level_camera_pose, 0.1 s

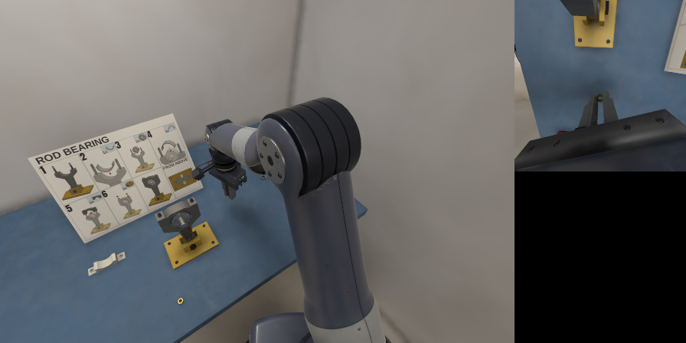R -86 562 458, 1 100 -2, -79 2 61, 12. Base. Head 2 45. Camera 692, 0 71 70, 100 0 0
R478641364501600498421502561012 B500500500 E500500

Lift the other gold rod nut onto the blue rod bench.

R481654367501600499431501572009
